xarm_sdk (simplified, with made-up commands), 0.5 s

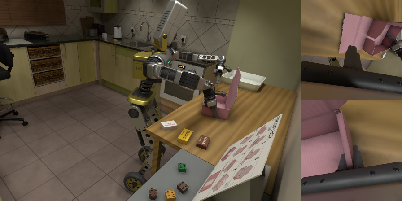R 488 -134 23, 49 -1 -87, -2 -100 0, 9. L 479 289 98, -1 -64 -77, -1 -77 64, 0. Base. Camera 352 -1273 611, -24 87 -44, 95 29 7
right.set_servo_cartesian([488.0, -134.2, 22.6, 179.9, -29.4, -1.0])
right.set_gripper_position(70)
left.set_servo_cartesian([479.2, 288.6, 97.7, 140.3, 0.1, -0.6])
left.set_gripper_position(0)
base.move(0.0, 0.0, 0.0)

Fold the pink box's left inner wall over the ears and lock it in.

right.set_servo_cartesian([488.5, -138.1, 23.8, 190.5, -29.6, -6.4])
right.set_gripper_position(0)
left.set_servo_cartesian([481.9, 276.5, 38.1, 136.0, 0.2, -0.7])
base.move(-0.1, 0.1, 0.0)
